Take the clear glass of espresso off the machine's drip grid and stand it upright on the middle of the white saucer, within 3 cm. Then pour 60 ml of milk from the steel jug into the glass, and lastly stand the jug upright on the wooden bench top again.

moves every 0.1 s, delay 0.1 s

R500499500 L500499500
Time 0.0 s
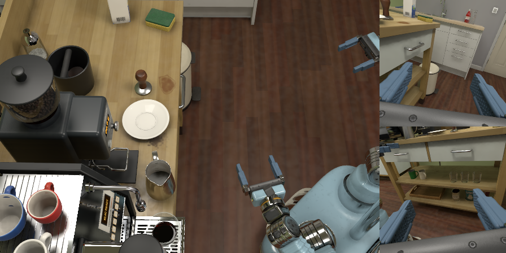C559 R635819507408519465463495593094e715809452 L544811401473507596596498527094e609836289

L499497499
L495487498503498502500
L487471495508494506500e501495504
L477452491512489509500e502490507
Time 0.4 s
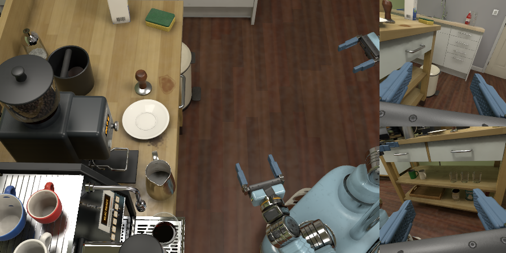C559 R635819507408519465463495593094e715809452 L543808400471504596596499529094e609835289

L468434484516484512500e502486510
L461420474519479515500e501483512
L455412460521472515500e501481515
L451411446521466513500
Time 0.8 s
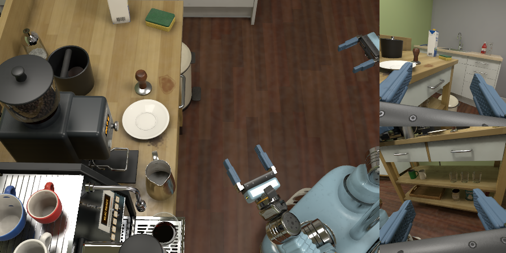C559 R635819507408519465463495593094e715809452 L529782393451477584586506551094e610830293

L451417434519461510500e499479518
L452427424517457505500e497478520
L457446419513455497500e495478521
L464467421509457489500e492480521
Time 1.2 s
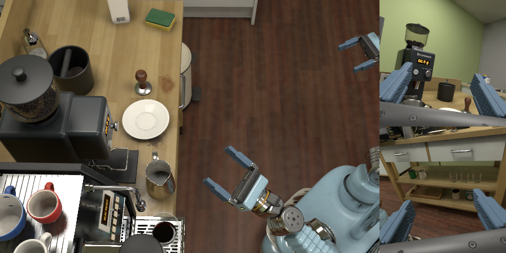C559 R635819507408519465463495593094e715809452 L510751367421455541547497588094e610821300

L472488430505462481500e491481521
L479506442502469475500e492481523
L487518457500476471500
L494526473498484470500
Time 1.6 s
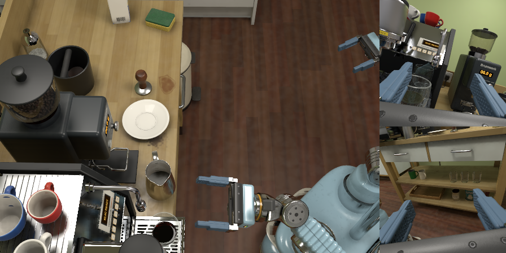C559 R635819507408519465463495593094e715809452 L499748341402478496499487599094e607813309

L499529485496490471500e492486519
L503527494496496474500e494489517
L505522499497499479500e495491514
L505516502497501484500e495494510
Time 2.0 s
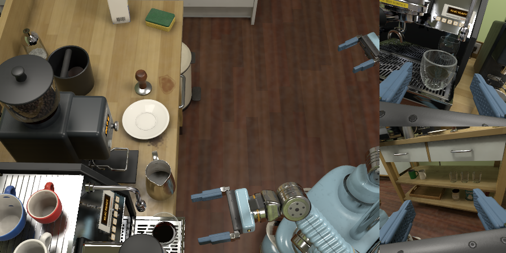C559 R635819507408519465463495593094e715809452 L499759336402515485484496599094e605808316

L504509502498501491500
L502504501
L501500500500500499500
L500499499
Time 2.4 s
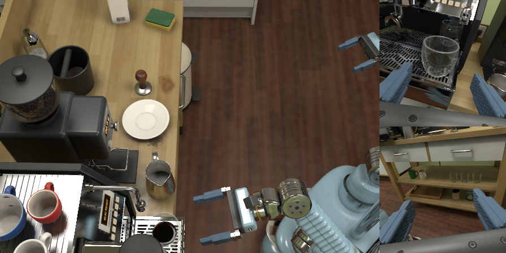C559 R635819507408519465463495593094e715809452 L501763337404525485485500599094e604806319

hold
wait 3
L500497499
hold
hold
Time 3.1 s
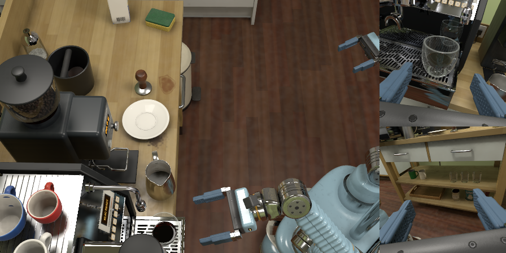C559 R635819507408519465463495593094e715809452 L501763336404526485485500599094e603806319

hold
L496500497
L489500495
L478502492
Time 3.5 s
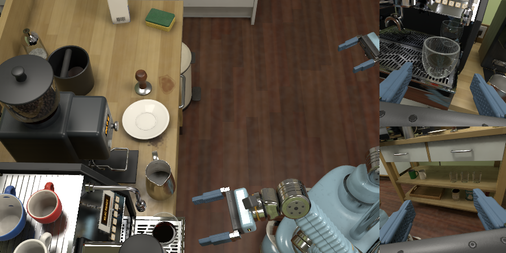C559 R635819507408518465463495593094e715809452 L499763336404526485485500599094e603806319

L469504489500500499500
L462506488
L460507490
L464507493
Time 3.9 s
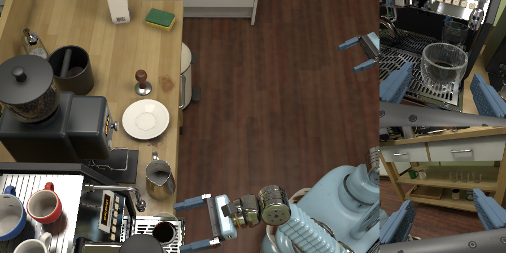C559 R635819507408518465463495593094e715809452 L487765332405527486485500599094e597805321

L471506494
L479505495
L485503497
hold
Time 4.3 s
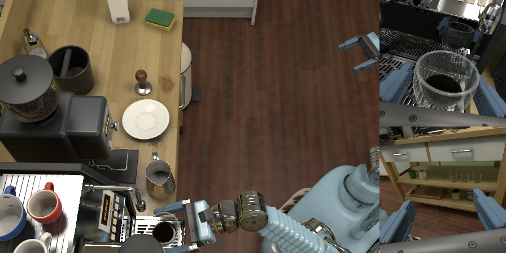C559 R635819507408519465463495593094e715809452 L476768330405527486485500599094e590804324

L498499499
hold
hold
L501499500500500500466
hold
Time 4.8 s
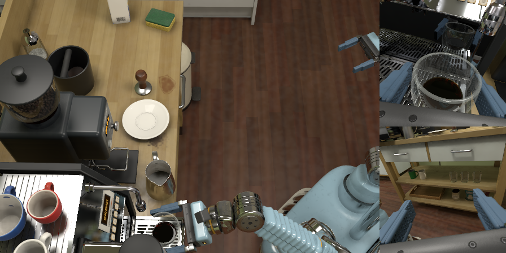C559 R635819507408519465463495593094e715809452 L474768330405526486485500599094e589804324

hold
L500499499
hold
hold
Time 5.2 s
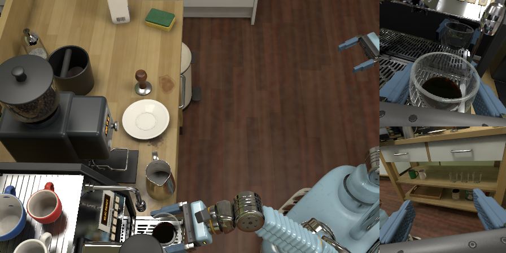C559 R635819507408519465463495593094e715809452 L474768330405526486485500599085e589804324

hold
L503495500
L507491502
L511486511500501500500
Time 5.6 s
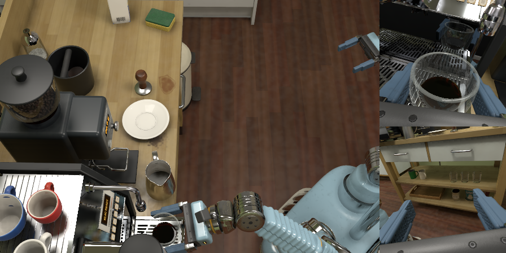C559 R635819507408519465463495593094e715809452 L475767330405527486485500599085e589804325

L512485522501503501500
L509489538501504500500
L505494549500505500500
L500497555500506500500
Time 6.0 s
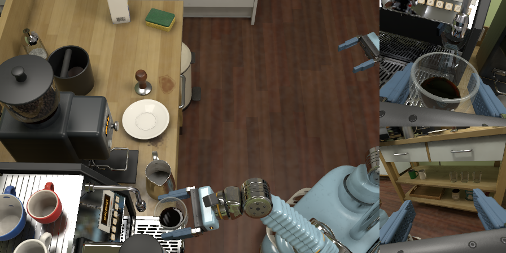C559 R635819507408519465463495593094e715809452 L479763341404527490489500599085e588803327

L498499555500507500500
L495499556500507500500
L493499555500507500500
L491499556500507501500
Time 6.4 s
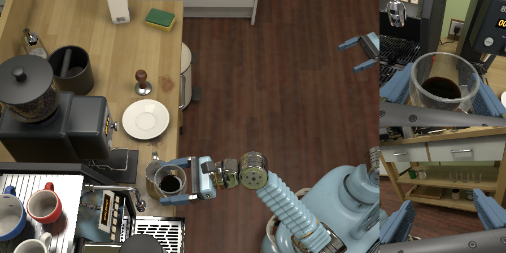C559 R635819507408519465463495593094e715809452 L477763363404527498498500600085e584801333

L491499555500507501500
L490499555500507500500
L489500554500507500500
L488502554500507501500
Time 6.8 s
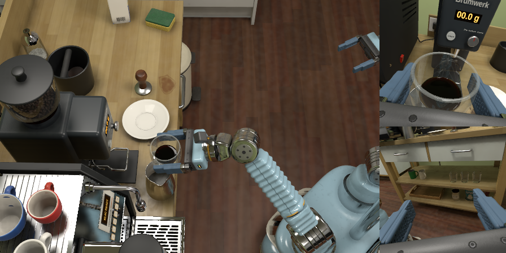C559 R635819507408519465463495593094e715809452 L473763386404527507507500600085e577800343

L487504553500507501500
L486507552500506500500
L485510551501506500500
L484515550501506500500
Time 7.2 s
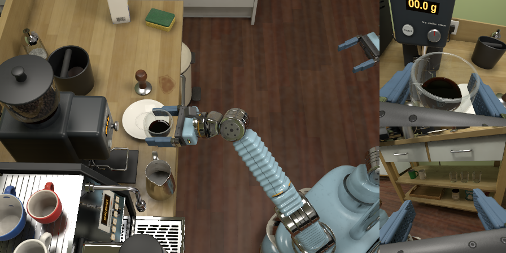C559 R635819507408519465463495593094e715809452 L468766407405527515516500599085e569801355

L483520546500506501500
L482527541500506501500
L481531537500505500500
L483530531500504500500
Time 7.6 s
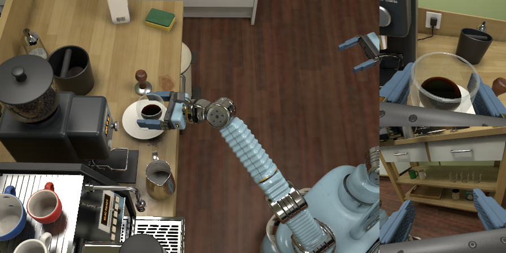C559 R635819507408519465463495593094e715809452 L461775426406526523524500597085e564803365

L485526526500504500500
L490519517
L494511510500502500500
L498504504
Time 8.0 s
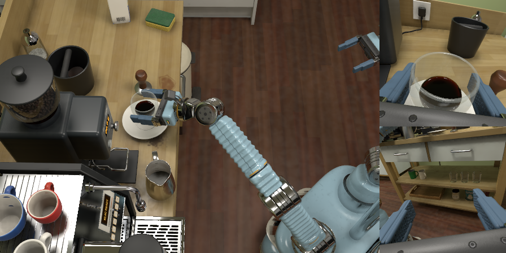C559 R635819507408519465463495593094e715809452 L455785436407526527528500596085e560805369

hold
hold
hold
L501502499
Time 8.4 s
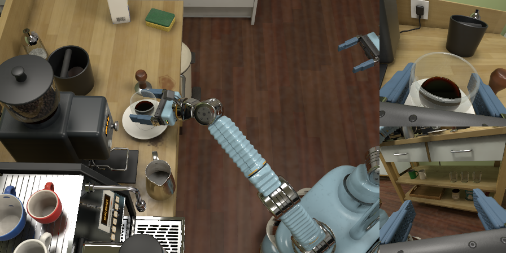C559 R635819507408519465463495593094e715809452 L455786436408526527529500596085e560806369

L501506499
L500511499
L500514499
L501513499
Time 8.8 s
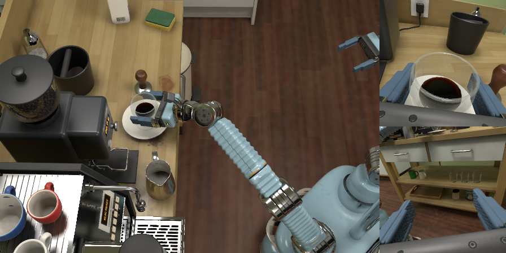C559 R635819507408519464463495593094e715809452 L455790436407526527528500596085e560805368

L501510499
hold
hold
hold
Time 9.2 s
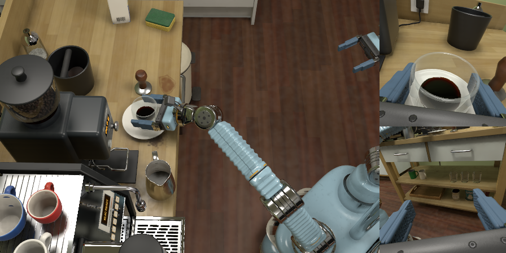C559 R635819507408519464463495593094e715809452 L455794437408526527528500596085e561804366

hold
L500500499
L500501499
L500502499
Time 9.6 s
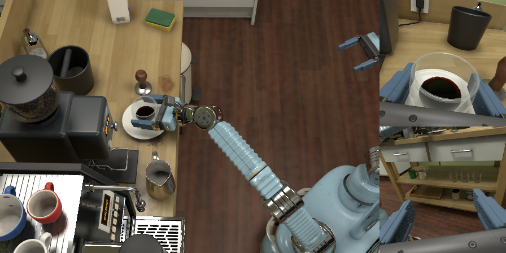C559 R635819507408519464463495593094e715809452 L455794437408526527529500596085e561804366

L500498499
hold
hold
hold
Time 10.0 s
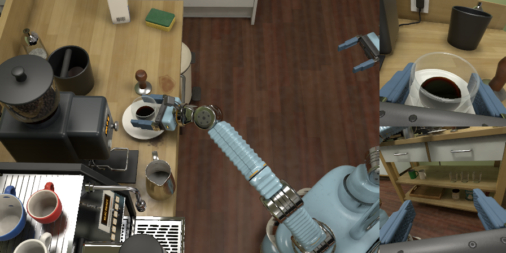C559 R635819507408519465463495593094e715809452 L455794437408527527528500596085e561805366

L501498499
hold
L501498499500500500510
hold
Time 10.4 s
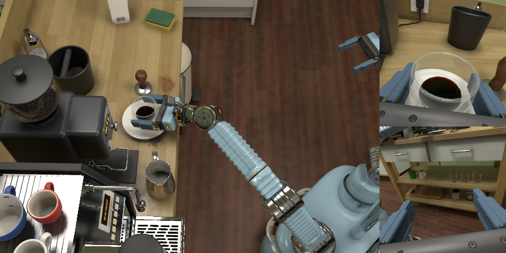C559 R635819507408519464463495593094e715809452 L455794437408526527528500596086e561804366

hold
L500499499
hold
hold
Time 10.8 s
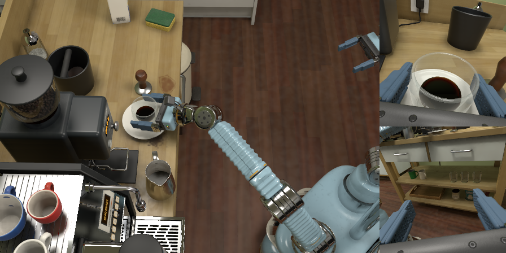C559 R635819507408519465463495593094e715809452 L455794436408527527528500596094e561804366

L505498498
L511496496
L521492493
L530490490
L539487486
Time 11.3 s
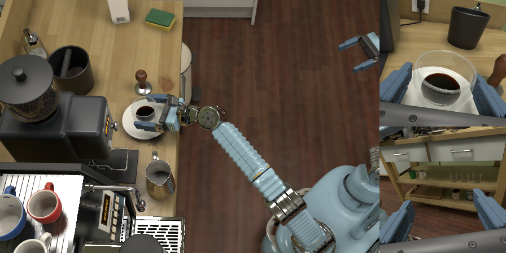C559 R635819507408519464463495593094e715809452 L459793435408526527528500596094e563803363

L544485482500498500500
L542483473500494498500
L536482464500491496500
L527481455500488495500
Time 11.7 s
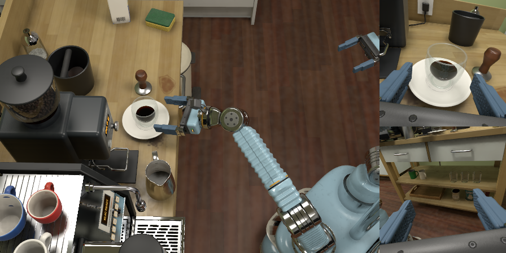C559 R635819507408518464463495593094e715809452 L475788428407527525526500597094e572800352

L521481452500486495500
L517481449500485495500
L515481447500485494500
L513483445500485494500
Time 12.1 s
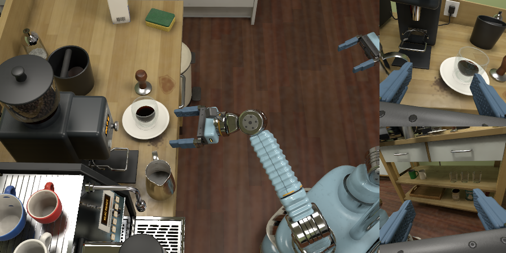C559 R635819507408518464463495593094e715809452 L484781410406532508508499600094e576800346

L511486445500485494500
L507491450500486495500
L503496457500488496500
L500499468500491497500
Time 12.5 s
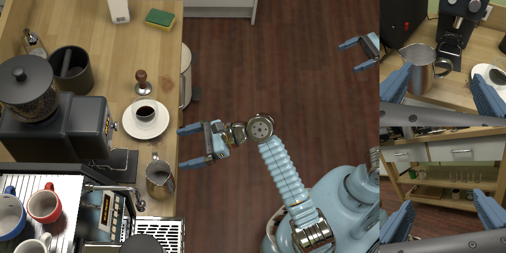C559 R635819507408518464463495593094e715809452 L489775390409539491489499599094e578800343

L499499478500494498500
L500499490
hold
hold
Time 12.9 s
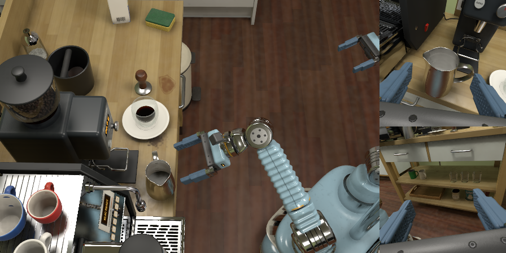C559 R635819507408519464463495593094e715809452 L488775381411542482480499598094e579800341

hold
L499503499499499502500
L498508498499499504500
L497517498498499507500
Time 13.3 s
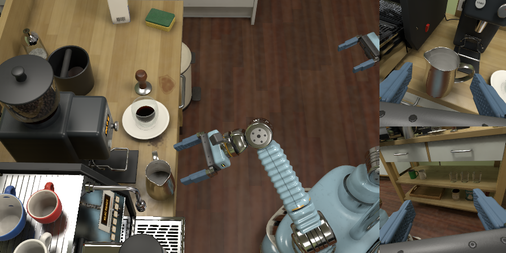C559 R635819507408519464463495593094e715809452 L488777380410540481480500598094e579800341

L495524497498499510500
L487530495498499511500
L478530493498500510500
L471523492
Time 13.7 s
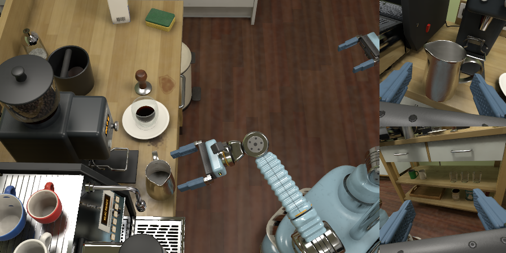C559 R635819507408518464463495593094e715809452 L484787379406527479478500598094e583801334

L469514492499500502500
L470508493
L476505494
L482503495
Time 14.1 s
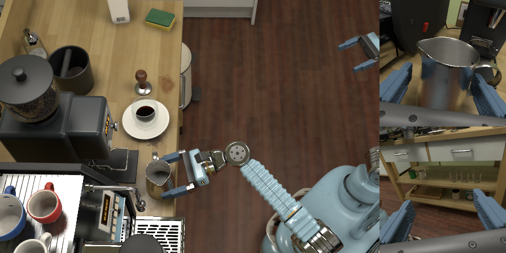C559 R635819507408519465463495593094e715809452 L472793377405524478478501598094e582801335

L488501496
L493500497
hold
hold
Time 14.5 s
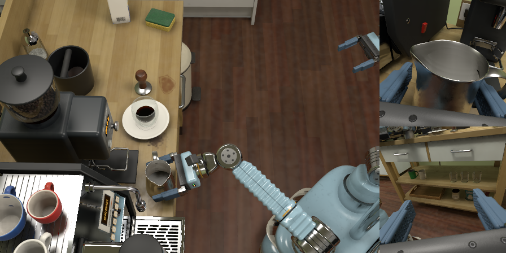C559 R635819507408519465463495593094e715809452 L467794376405524479478501598094e580801337

hold
L501499500500500500466
hold
hold
hold
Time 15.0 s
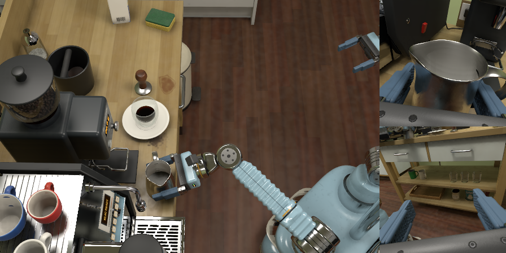C559 R635819507408519465463495593094e715809452 L468794376405524479478501598087e580801337

hold
hold
L502493499
L504487502501501500500
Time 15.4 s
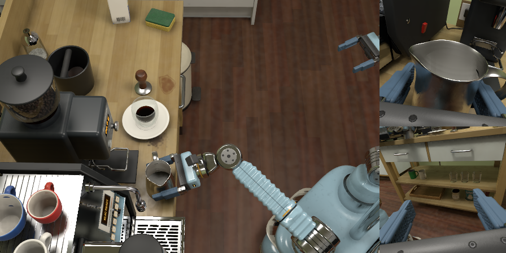C559 R635819507408519465463495593094e715809452 L468794376405524479478500598087e580801337

L508479512503503500500
L512475525506506500500
L515475541510510499500
L515478551512513498500
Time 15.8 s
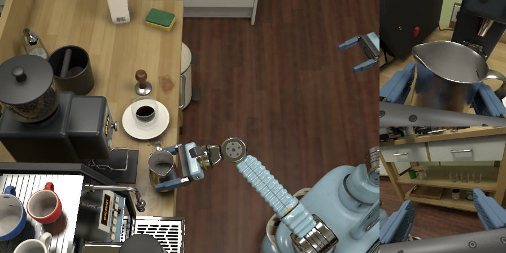C559 R635819507408519465463495593094e715809452 L471787382405526485484495599086e579801338

L513480557513514498500
L510481558514515499500
L506481559514515499500
L504481558514515498500
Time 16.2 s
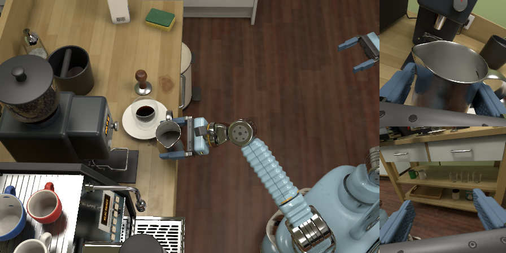C559 R635819507408519465463495593094e715809452 L475779405405529509502477597086e576800344

L502482558514515498500
L501483557514515499500
L499485556514515499500
L498488557514515498500
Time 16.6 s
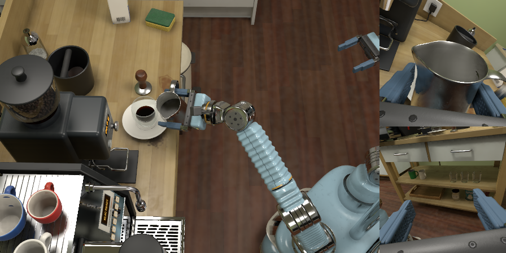C559 R635819507408519465463495593094e715809452 L476773429410528534521459589086e571800355

L494495556514514498500
L491502555514514499500
L488510548512513499500
L487514539510511499500
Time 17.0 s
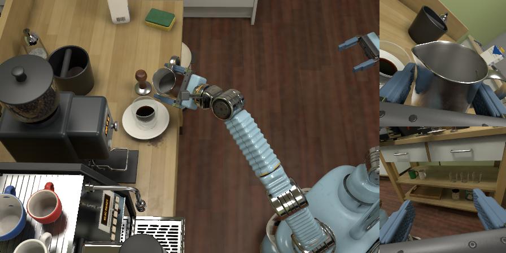C559 R635819507408519465463495593094e715809452 L474773452420522555535443574086e564803367

L489513527508507499500
L493509516505504500500
L497503507502502500500
L499499501501501500500
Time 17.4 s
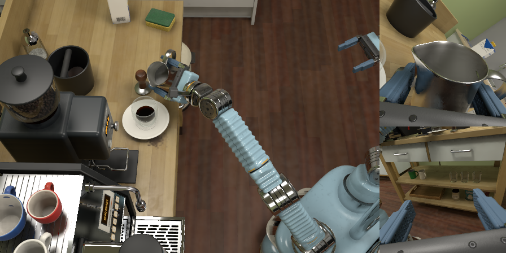C559 R635819507408519465463495593094e715809452 L470778462425518564541436565086e560806371

hold
hold
hold
L500498497506501497500
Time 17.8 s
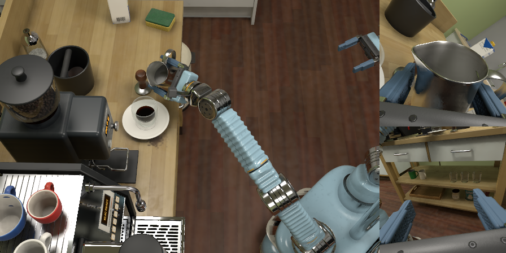C559 R635819507408519465463495593094e715809452 L470778462426518565541436565086e559806372

L500497495512502493500
L499496493515501491500
L498496493513501492500
L497496494512500493500
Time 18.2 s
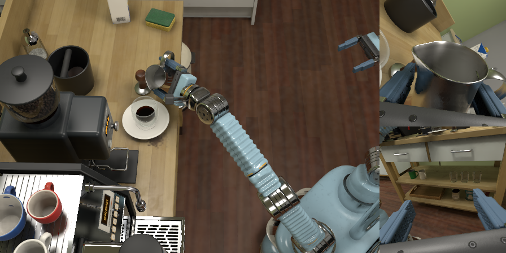C559 R635819507408518464463495593094e715809452 L469777461428514568536424554086e559806369

L497494493513500493500
L498492493513500492500
L498491493513500492500
L497491494512500492500
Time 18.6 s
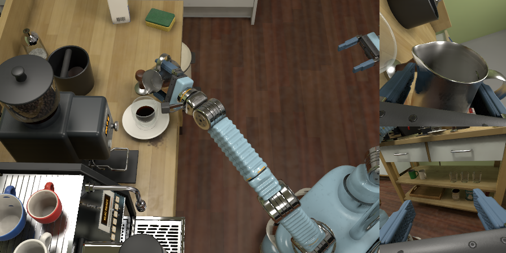C559 R635819507408519464463495593094e715809452 L468776459430510570527412539086e559805366

L497493494512500493500
L497497495511500494500e497501493
L499499495510500495500e498501492
L499499495508500495500e499501494
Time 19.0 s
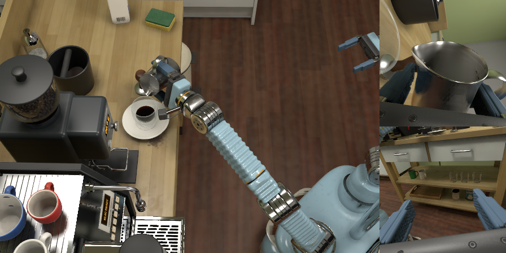C559 R635819507408518464463495593094e715809452 L467775457430505571519405525086e559806364

L500498496507500495500e499500496
L499497497506500496500e498500497
L499497497506500497500
L499496497505500498500
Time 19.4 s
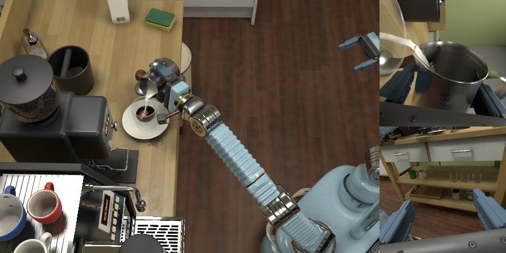C559 R635819507408519464463495593094e715809452 L466774456430503572513402516086e558806362

L499496497504500498500
L500497497503500498500
L500497498503500498500
L500497498
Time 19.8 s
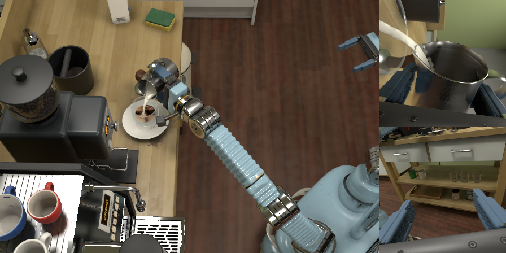C559 R635819507408519464463495593094e715809452 L466774455430501572510401511086e558806361

L500497498502500499500
L500497498502500499500e497503498
L500497498502500499500
L499498498502500499500
